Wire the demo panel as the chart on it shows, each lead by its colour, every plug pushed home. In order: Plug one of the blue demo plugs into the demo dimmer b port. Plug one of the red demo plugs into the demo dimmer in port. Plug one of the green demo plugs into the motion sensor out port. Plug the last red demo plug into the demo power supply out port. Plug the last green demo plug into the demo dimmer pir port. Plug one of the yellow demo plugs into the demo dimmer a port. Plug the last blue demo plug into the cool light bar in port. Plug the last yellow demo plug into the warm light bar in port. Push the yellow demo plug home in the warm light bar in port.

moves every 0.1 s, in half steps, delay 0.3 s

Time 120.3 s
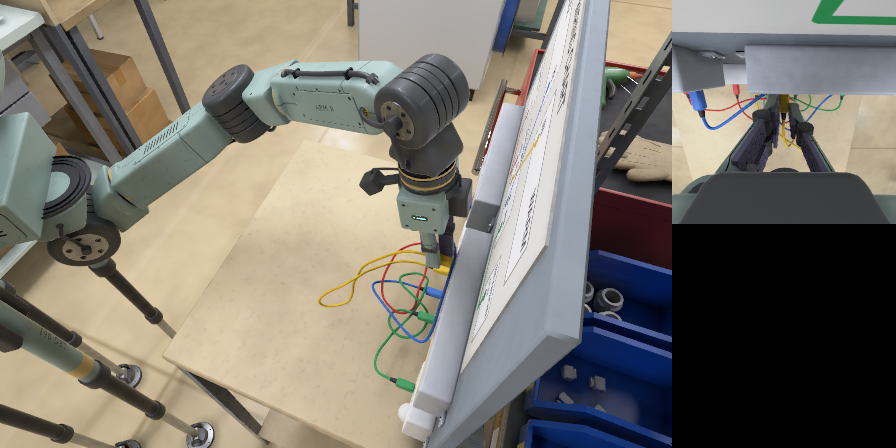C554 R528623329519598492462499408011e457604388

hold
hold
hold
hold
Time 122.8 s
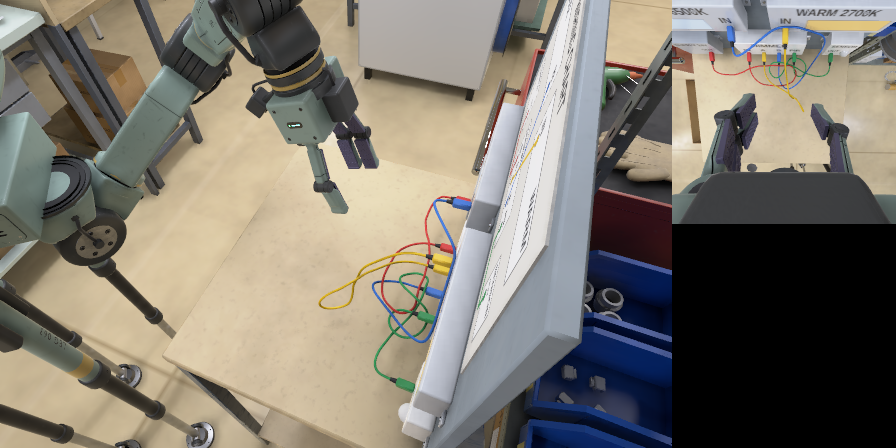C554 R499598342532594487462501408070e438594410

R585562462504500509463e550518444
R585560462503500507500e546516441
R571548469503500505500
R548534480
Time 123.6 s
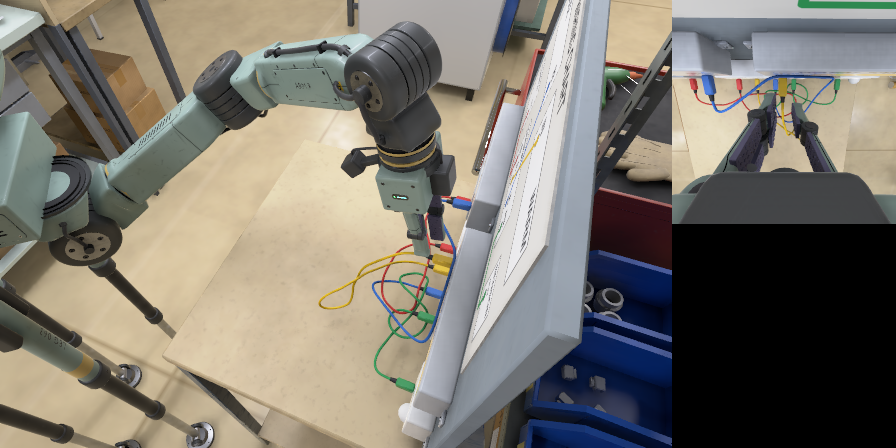C554 R525617330523597489461499408020e454601392

R500500500500500500500
hold
hold
R506514501
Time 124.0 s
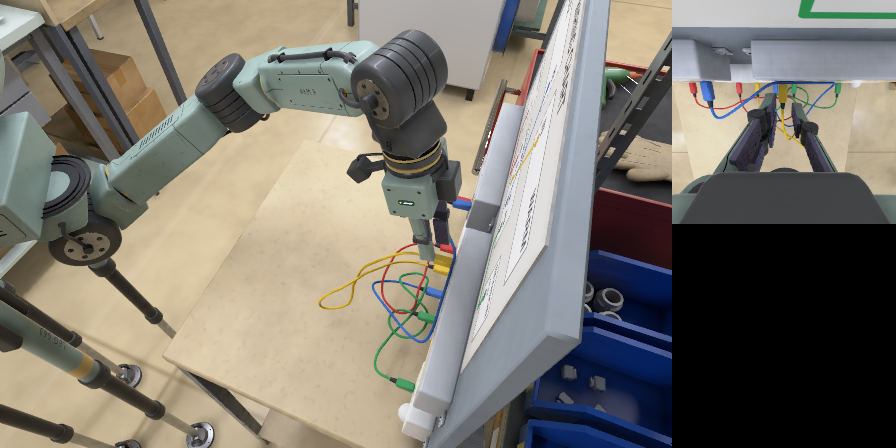C554 R526617330524597489461499408020e454601392

R510528500
R511532498
R507524497
R505512497
R502506498
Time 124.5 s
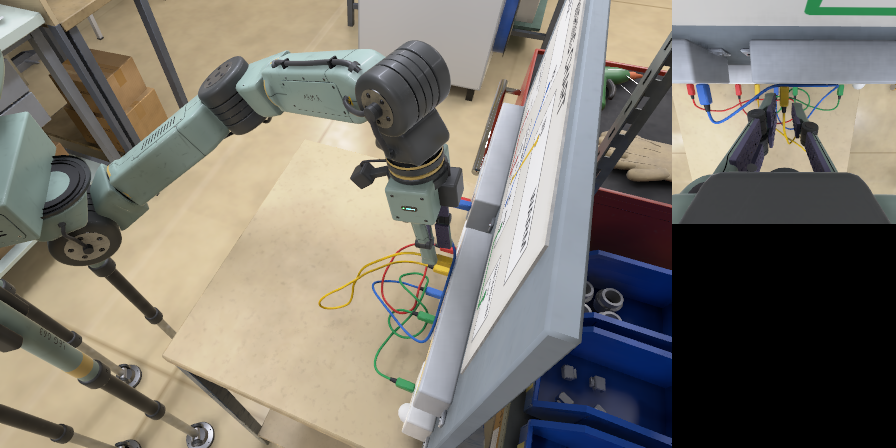C554 R527621330524597489461499408019e455603392

hold
R500502500500500498480
hold
hold
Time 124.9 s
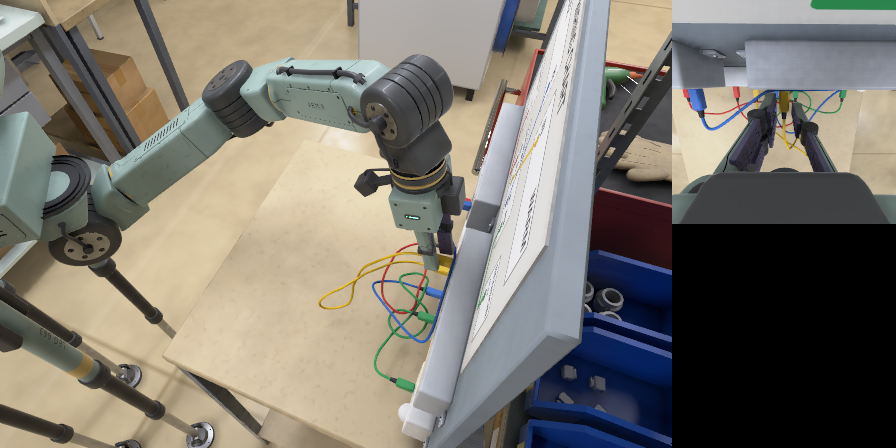C554 R528624329524597489461499408020e456605392

hold
hold
hold
hold
hold
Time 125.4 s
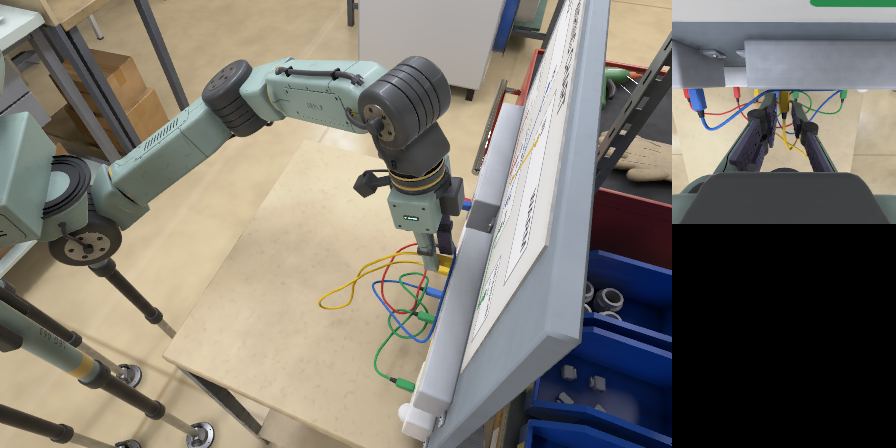C554 R528624329524596490461500408019e455605393

hold
hold
hold
hold
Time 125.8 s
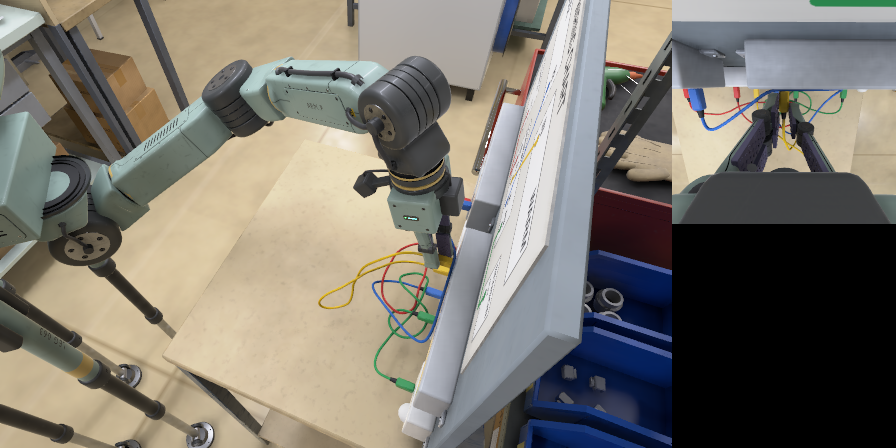C554 R528624329524596490461500408011e455605393

hold
hold
R504498499503498505500
R507498495504496509500
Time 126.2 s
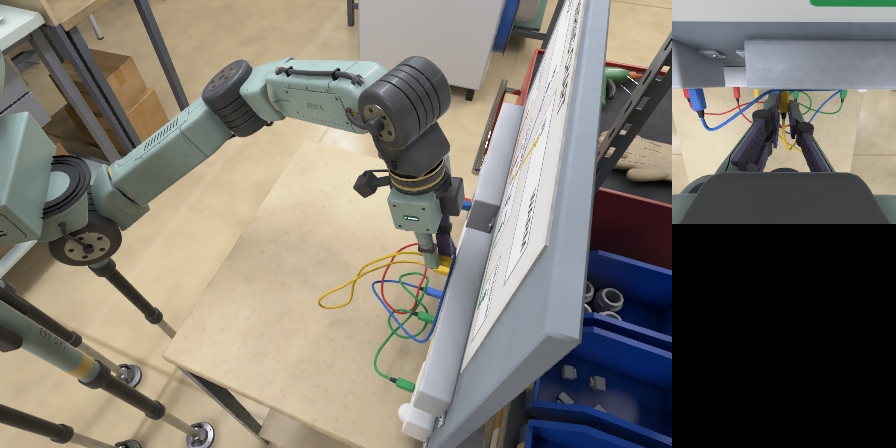C554 R528624329524596490461500408011e455605393

R512498494
R516502493
R516502493499500496500
hold
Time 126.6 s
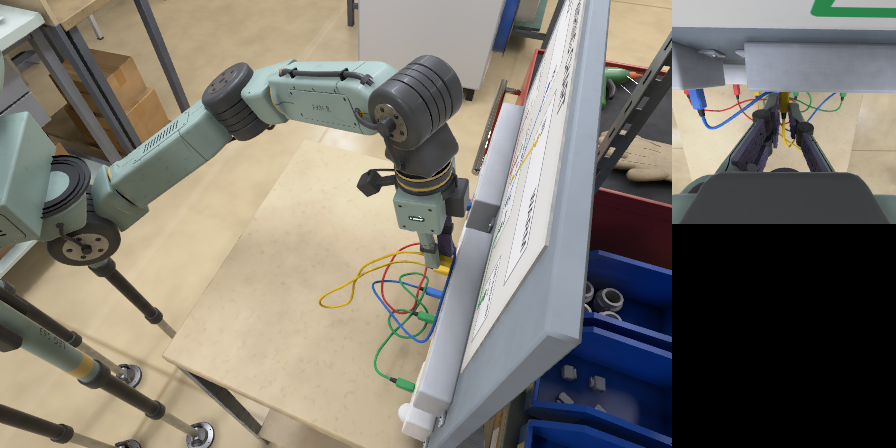C554 R528623329520598492462500407011e456604390

R509502498498500498500
R504500499498500500500
R502500498500500500500
hold
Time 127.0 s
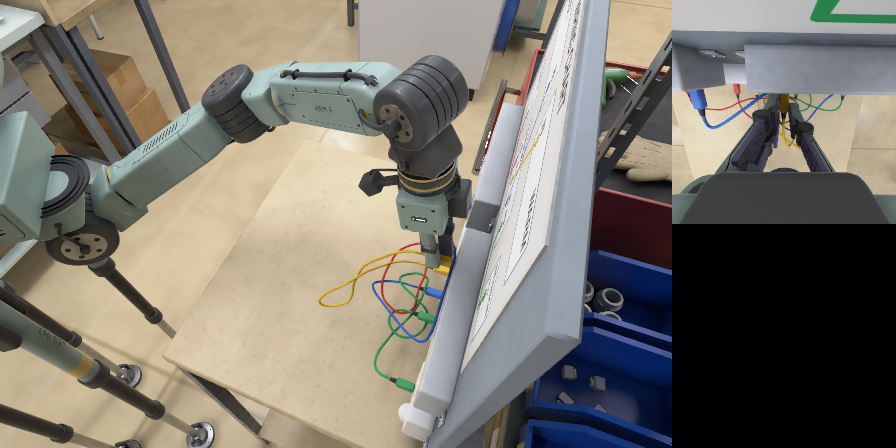C554 R528623329519598493462500407011e457604388

hold
R502502498498500500510
R502502498498500500509
hold
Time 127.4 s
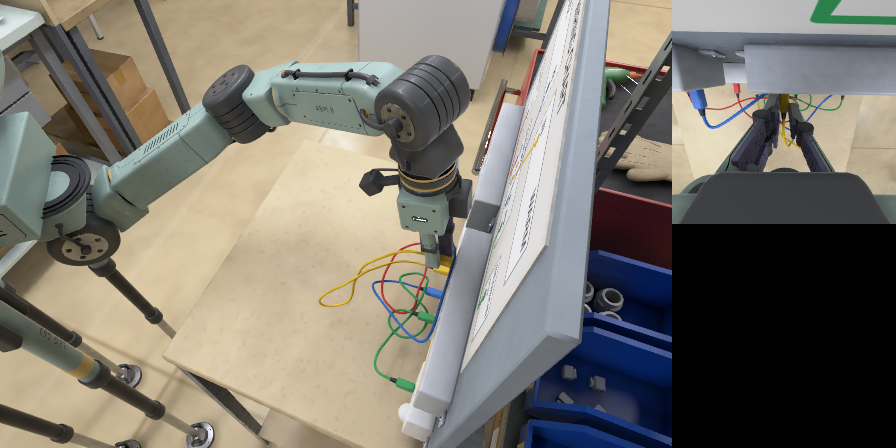C554 R528623329518598493462500407011e457604388

hold
hold
R502500500
hold
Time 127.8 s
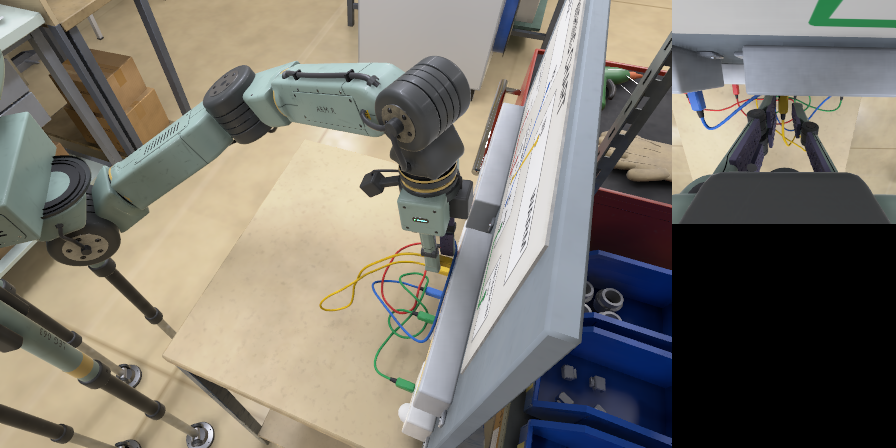C554 R528623329519598492462500407020e457604388

hold
hold
hold
R500502502499502494500
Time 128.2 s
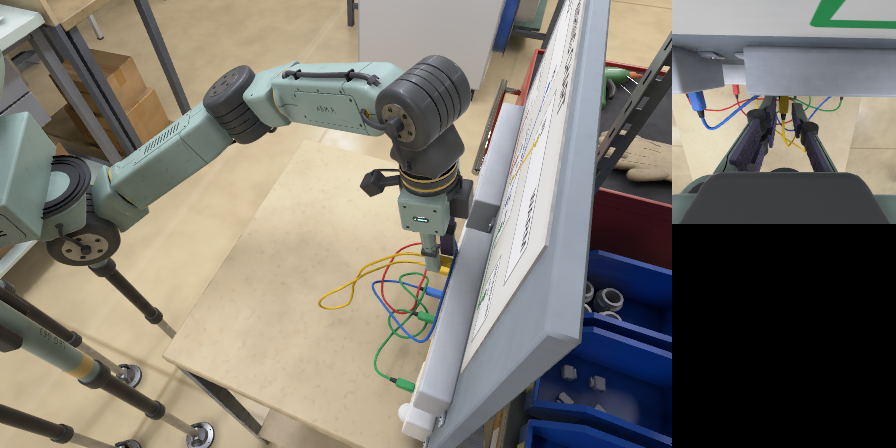C554 R528623329519598492462500407020e457604388

R499504504497502487500e486500534
R499504504
hold
hold
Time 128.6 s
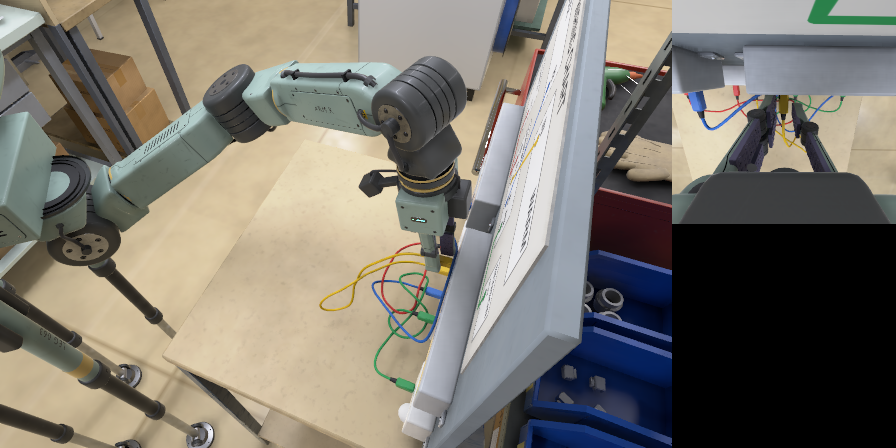C554 R528624329521597491461500408020e457604389

R500502500500500500480
hold
hold
R500500500
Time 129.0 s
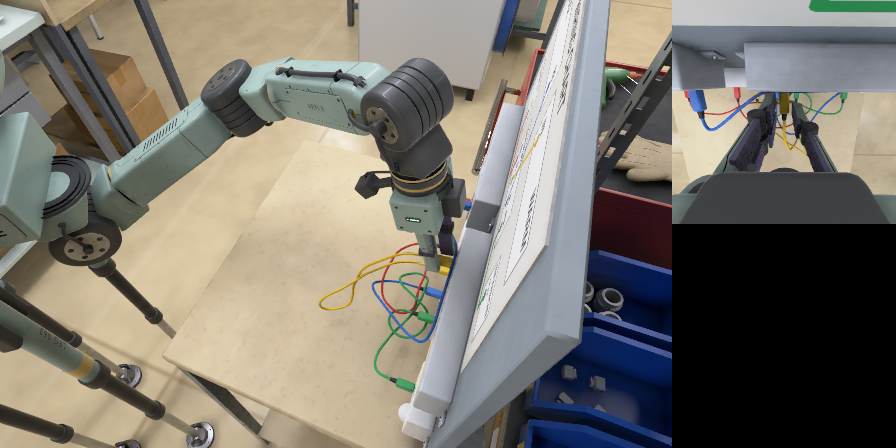C554 R528624329524597490461500408020e455604392

hold
hold
hold
hold
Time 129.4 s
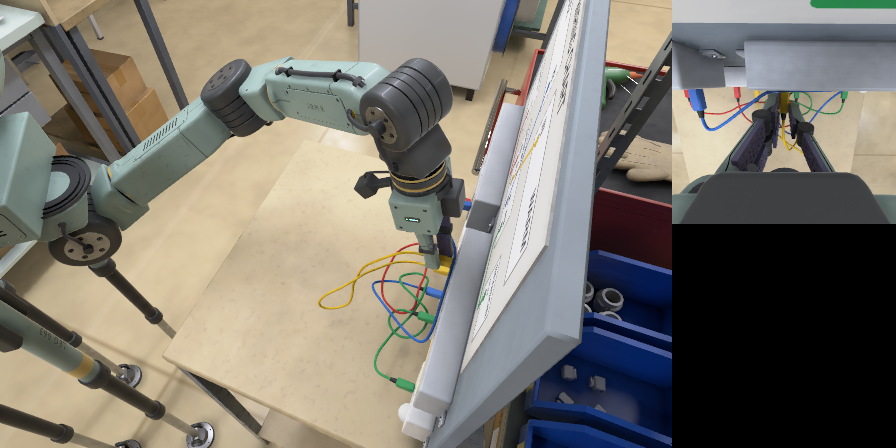C554 R528624329524597490461500408012e455604392

hold
hold
R495500503
R488500506498500500500
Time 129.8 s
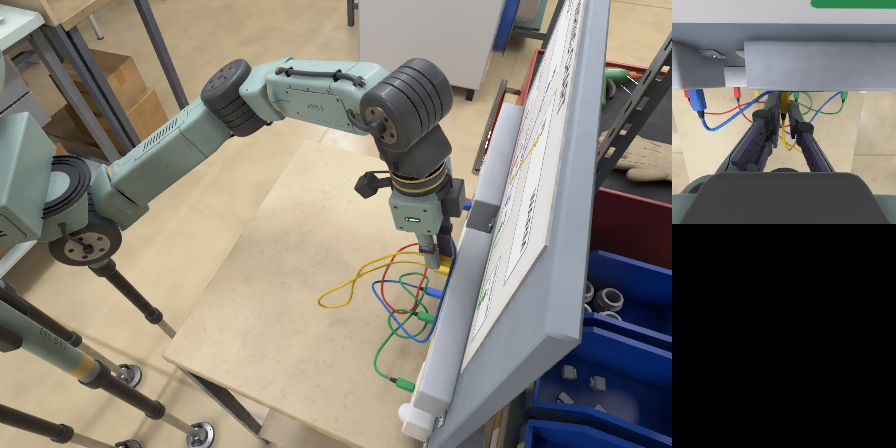C554 R528624329524597490461500408011e455604392

R479500510
R468500513
R457502517503500507500
R450506519504500511500
R445514524510500521500
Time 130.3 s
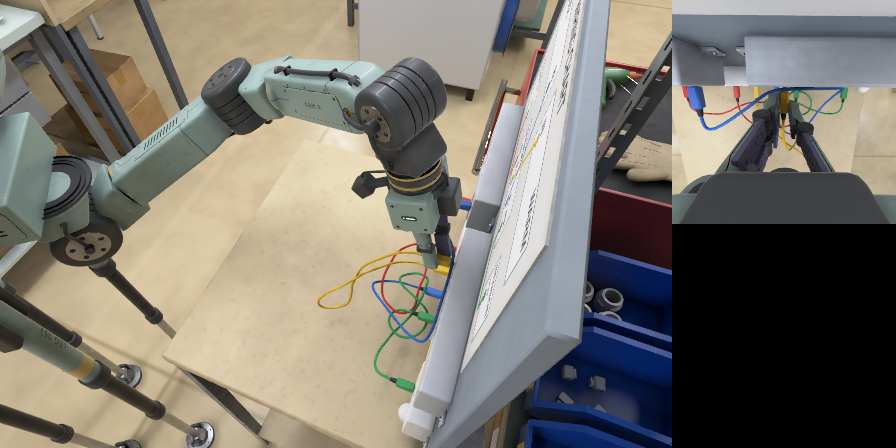C554 R527624330525596489461500408011e454604395

R438520527513502532500e496494501
R438524527516500538500
R439526525516500538500
R439526525516500538500e497490493
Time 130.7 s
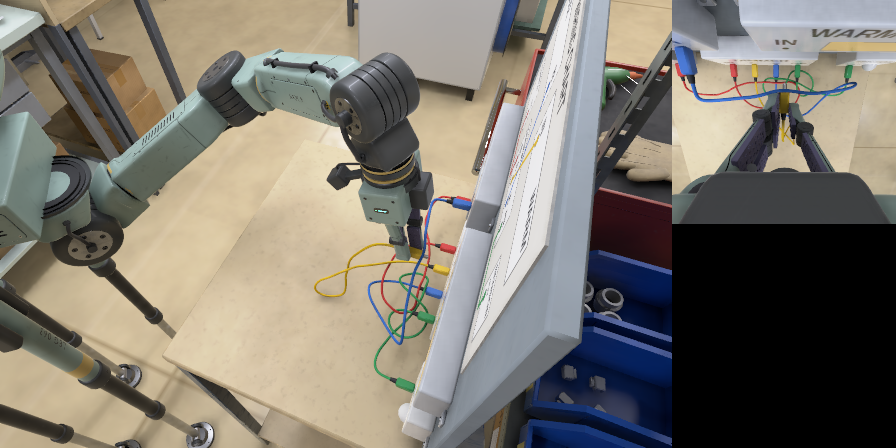C554 R517625334518598492462500408011e452605400

R441524523514500536500e485466494
R452516522512500529500e479458493
R466512515510500521500e483468492
R482506508506500512500e493484494
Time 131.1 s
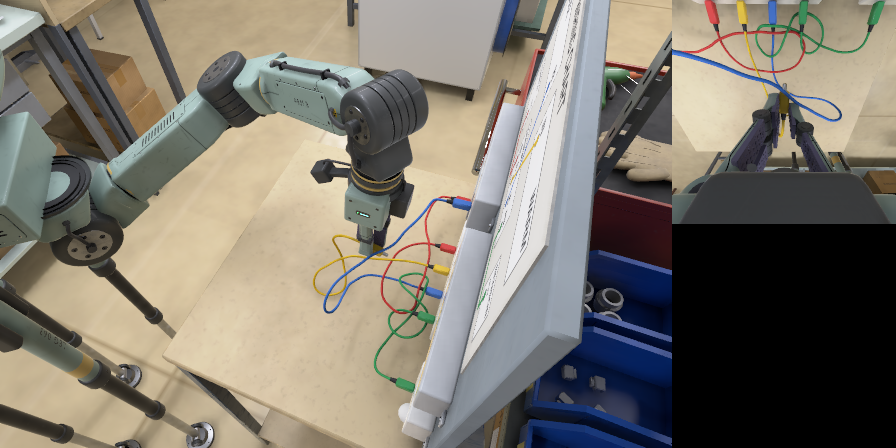C554 R504631339493600503461500408011e452604399

Re498494498
R500500500500500502500
hold
hold
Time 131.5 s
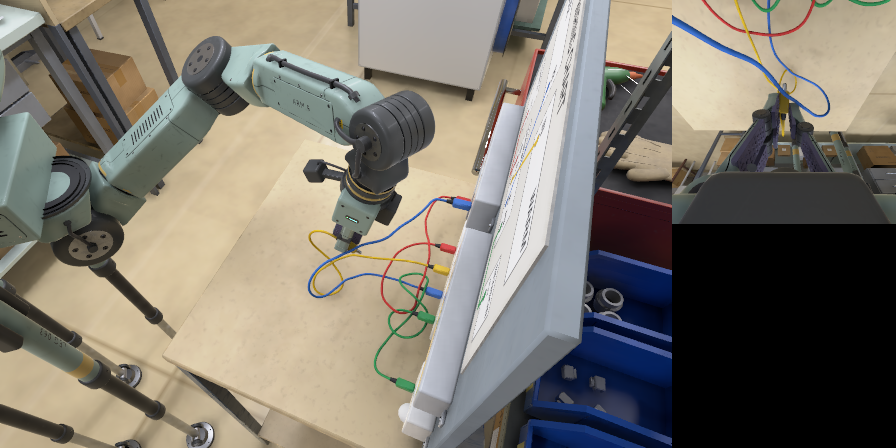C554 R497634343477597510461500408011e449597398

hold
R497498497498482498500
R493498496499460496500
R488498497498436491500e479496530
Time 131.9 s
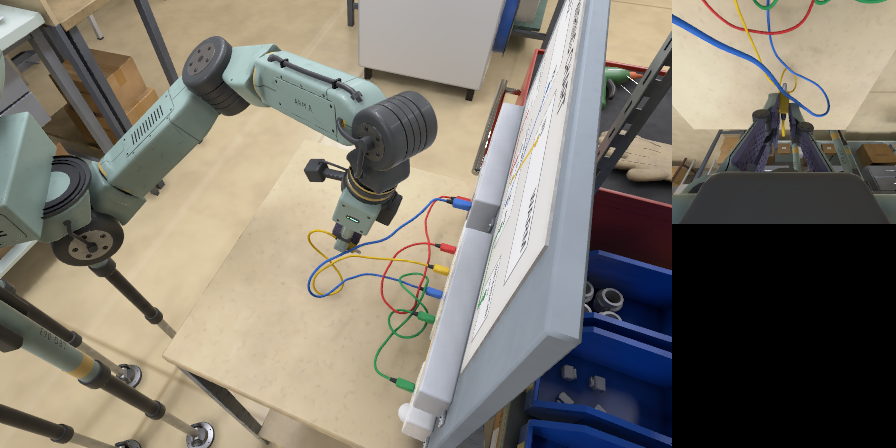C554 R497634343476597510461500408011e449597398

R486496497498420489500e480510543
R486492497499414487500e478510542
R487482495501422486500e482508535
R493452496505450479500e478484514
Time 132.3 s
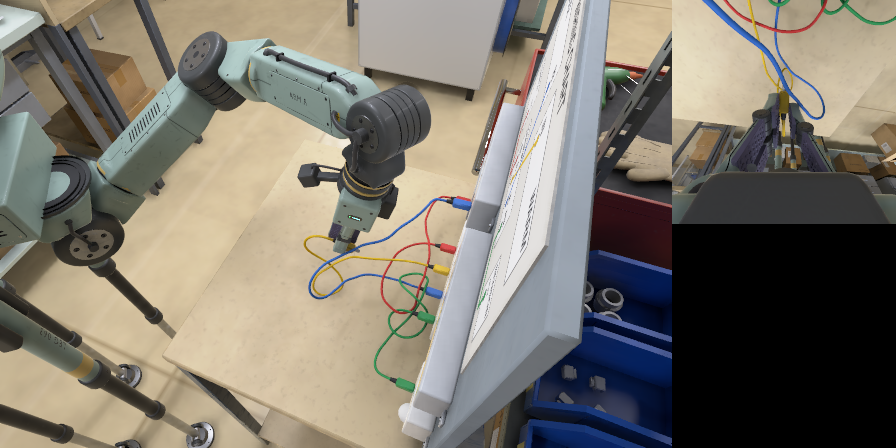C554 R495633342478597504486500401011e446597401

R505424495509486471500e487476493
R531434491509530469500e514494474
R559464483508562473500
R579490479505580477500
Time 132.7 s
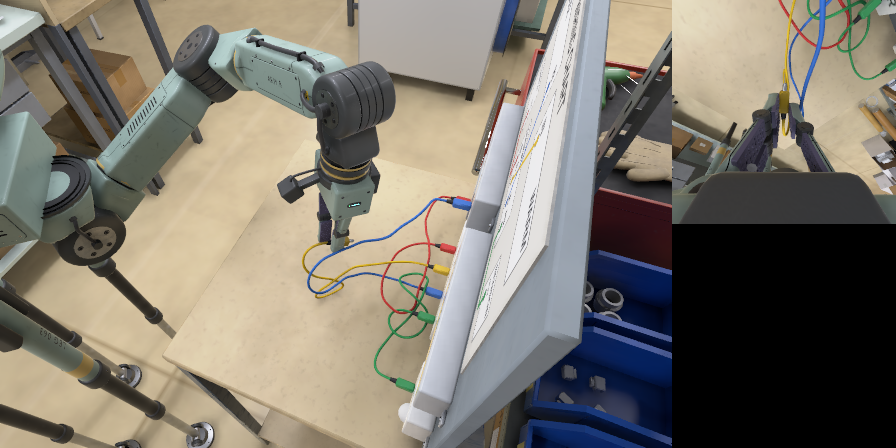C554 R493629341490599495536499407011e442597408

R586500475501582478500
R587510469498570481500e533526471
R588518465499552487500
R572522471500528492500
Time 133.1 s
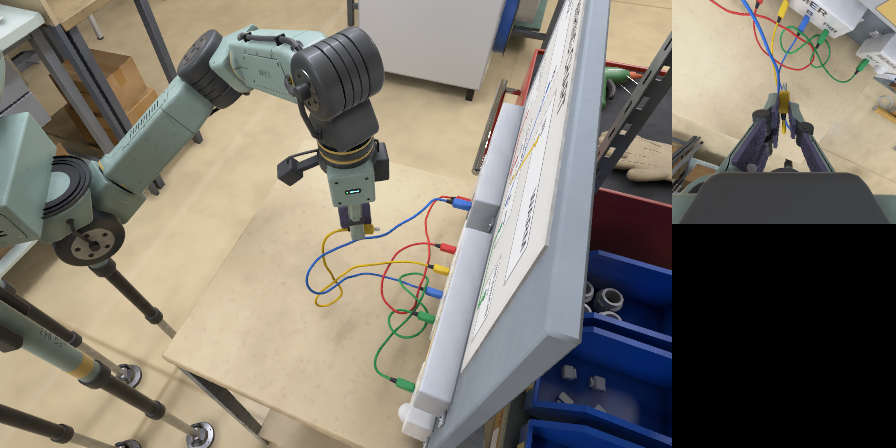C554 R503619339509600500502499400011e447598402

R552520477499514496500
R527512490
hold
R502502500
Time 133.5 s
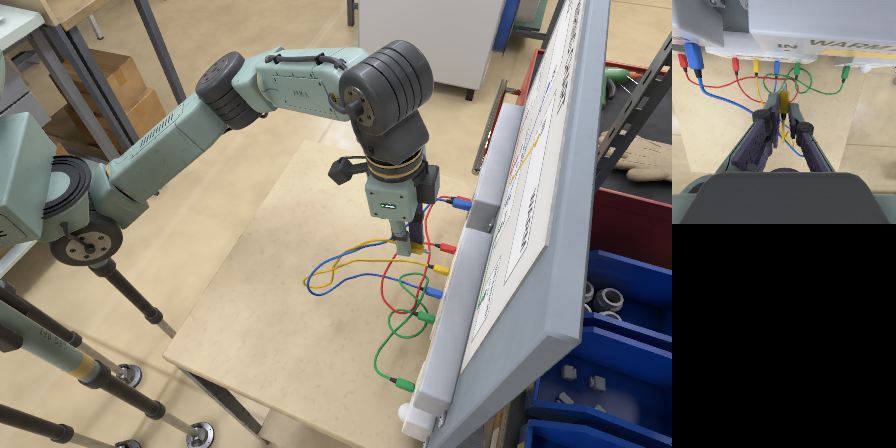C554 R520622332516598494466500406011e454603394

hold
hold
hold
hold
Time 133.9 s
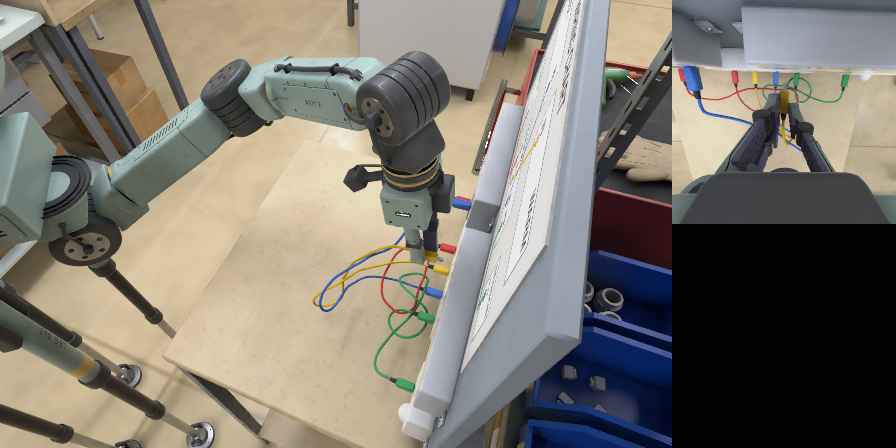C554 R523623331517598493464500407011e455604392

hold
hold
hold
R509500496
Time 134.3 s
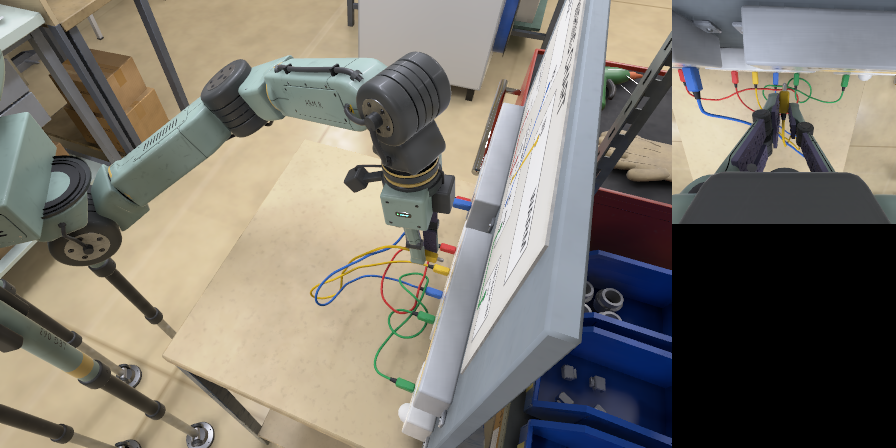C554 R523623331517598493464500407011e455604392

R520500492500498500500
R523500491500498498500
R518500492
R516500493
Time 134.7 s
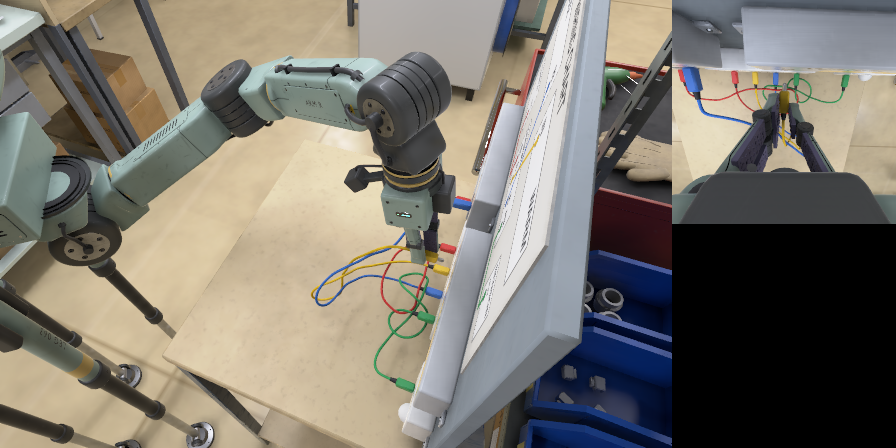C554 R524623331517598493464500407011e456604392

R516500493499500496500
R518500492
R518500492497500493500
R516500493
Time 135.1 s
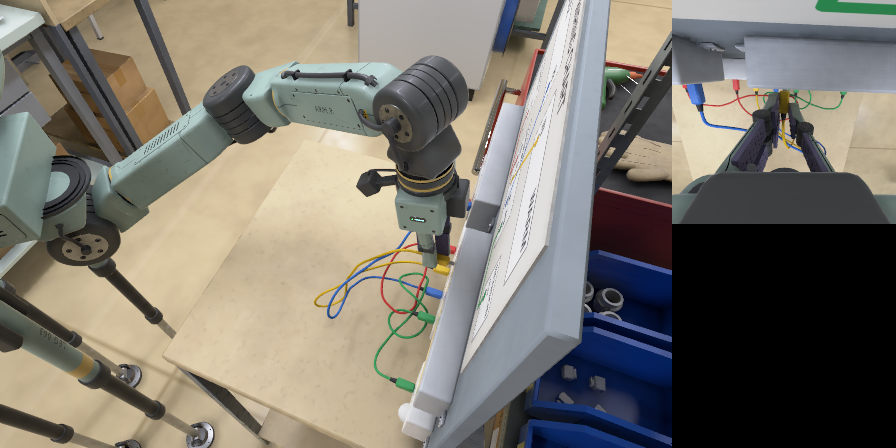C554 R527623329517598494464500407011e457604387

hold
R504500499498500498500
R500498500500500500500
R498498502
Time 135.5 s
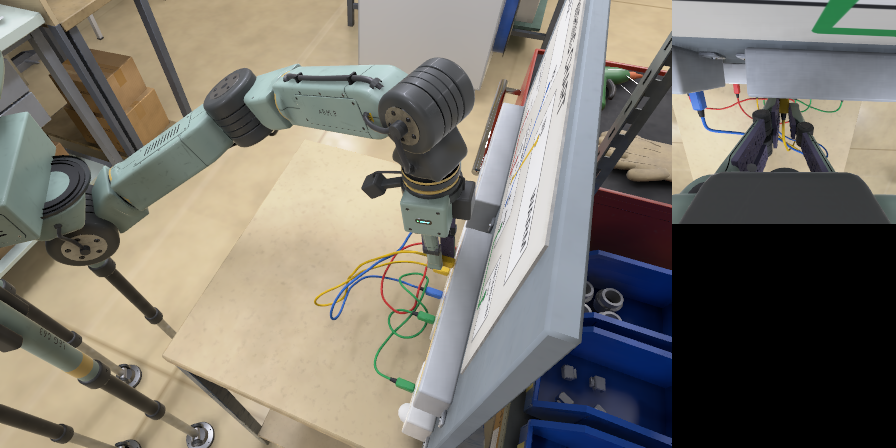C554 R529623329518598493464500407011e458604386

hold
hold
R498498500500500502510
R498498500500500502509
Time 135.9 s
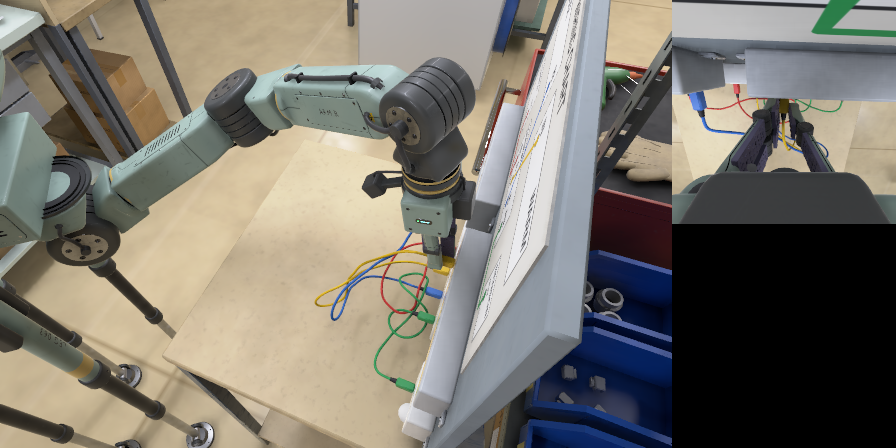C554 R529623329518598494464501407011e458604386

hold
R500500500
hold
hold
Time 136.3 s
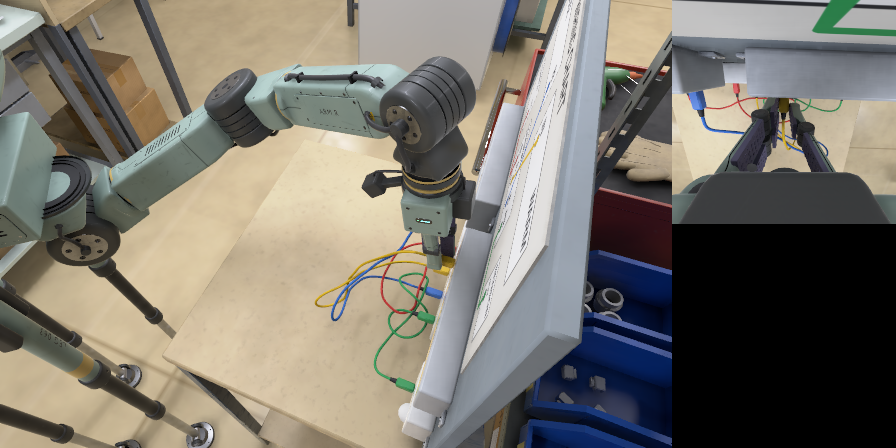C554 R528623329517598493464500407016e458604386

R487480505e488488509
R471458512498500498500e479474518
R450434521496500491500
R436422528495500487540
R429416531492500482540
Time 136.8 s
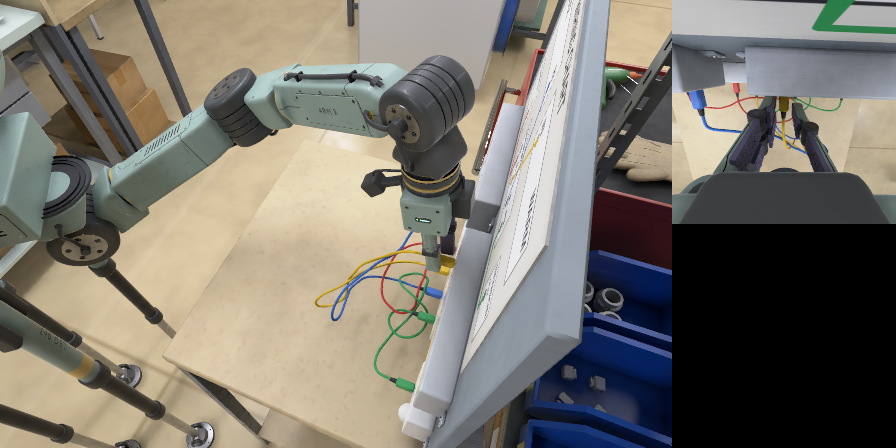C554 R528622329517598493464500407020e457603387

R425414532491500477540e441470569
R425416532491500477540e438472564
R427418531491500477535e442476555
R443434524492500482500e456484541
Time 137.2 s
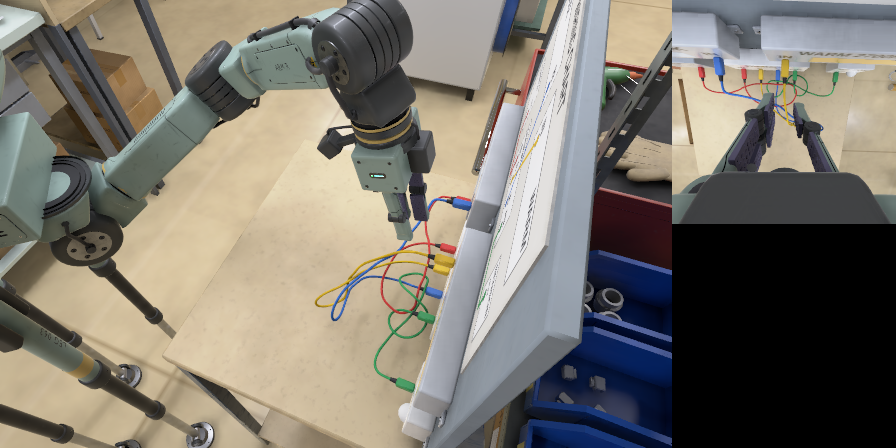C554 R516607334527596490464500407027e449597397

R462454516494500488500
R480478508497500495500
hold
hold
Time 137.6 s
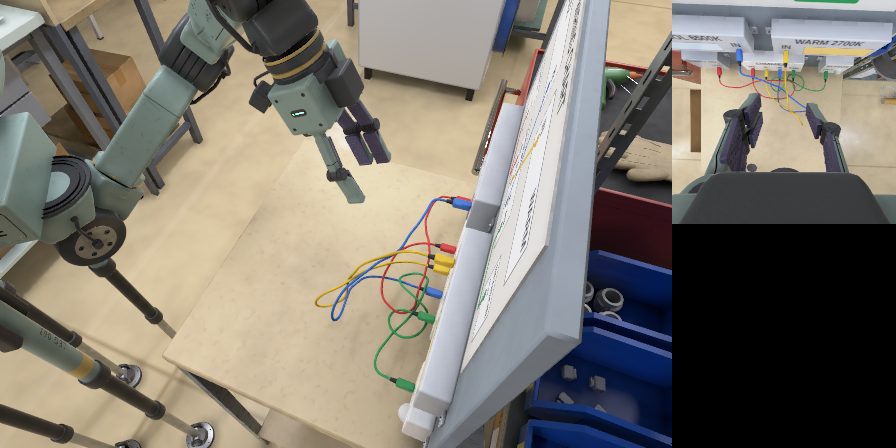C554 R501591340542589484464500407062e437593409

hold
hold
hold
hold
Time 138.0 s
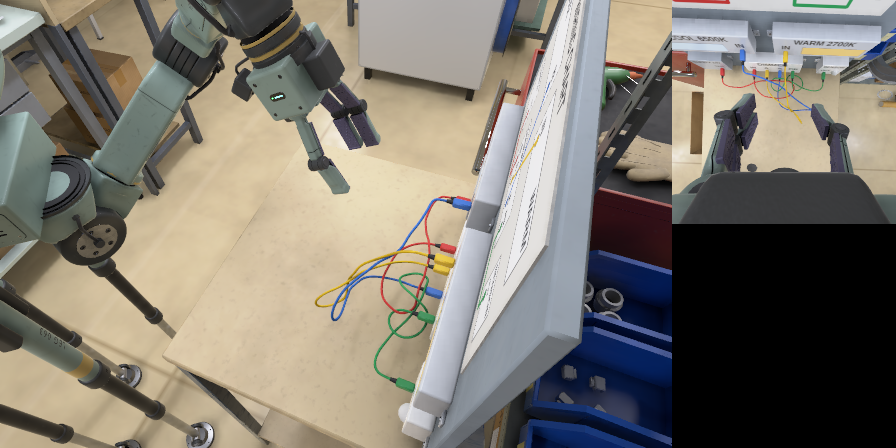C554 R499588341544588483464500407070e435592411

hold
hold
hold
hold
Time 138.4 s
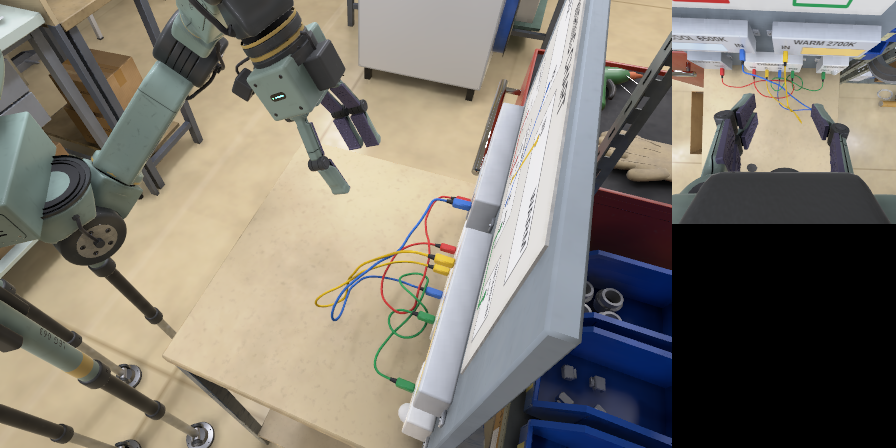C554 R499588341544588483464500407070e435592411

hold
hold
hold
hold
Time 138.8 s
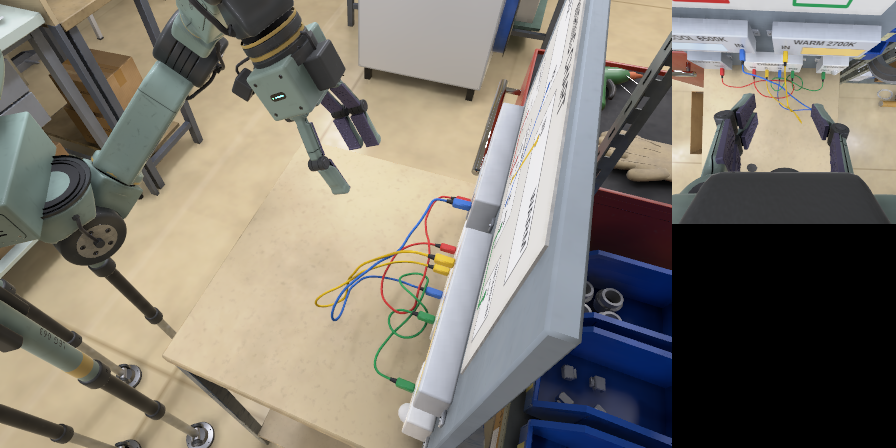C554 R499588341544588483464500407070e435592411

done
